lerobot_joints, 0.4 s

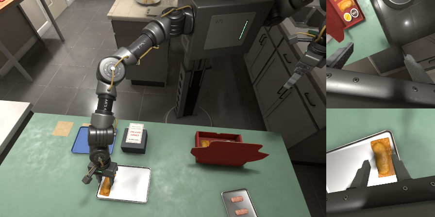R joints 83 55 -123 50 -38 11 -60, 589 -676 57, 31 -13 -94, -39 -92 0, 46. L joints 146 14 -127 112 -51 43 -139, 454 129 424, 0 0 -100, -57 82 0, 110. Torso joints 853. Base. Camera 807 -470 866, -57 14 -81, 21 98 2
{"right_j1.pos": 82.9, "right_j2.pos": 55.4, "right_j3.pos": -122.7, "right_j4.pos": 49.9, "right_j5.pos": -37.9, "right_j6.pos": 11.2, "right_j7.pos": -60.4, "right_grip.pos": 42, "left_j1.pos": 145.7, "left_j2.pos": 13.6, "left_j3.pos": -126.8, "left_j4.pos": 111.7, "left_j5.pos": -50.5, "left_j6.pos": 42.9, "left_j7.pos": -139.5, "left_grip.pos": 100, "t1.pos": 852.7, "forward.pos": 0.0, "left.pos": 0.0, "turn_left.pos": 0.0}

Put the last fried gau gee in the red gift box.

{"right_j1.pos": 79.0, "right_j2.pos": 55.0, "right_j3.pos": -121.9, "right_j4.pos": 49.0, "right_j5.pos": -34.9, "right_j6.pos": 10.9, "right_j7.pos": -59.7, "right_grip.pos": 48, "left_j1.pos": 145.6, "left_j2.pos": 13.5, "left_j3.pos": -126.9, "left_j4.pos": 111.5, "left_j5.pos": -50.5, "left_j6.pos": 42.9, "left_j7.pos": -139.7, "left_grip.pos": 100, "t1.pos": 852.7, "forward.pos": 0.0, "left.pos": 0.0, "turn_left.pos": 0.0}
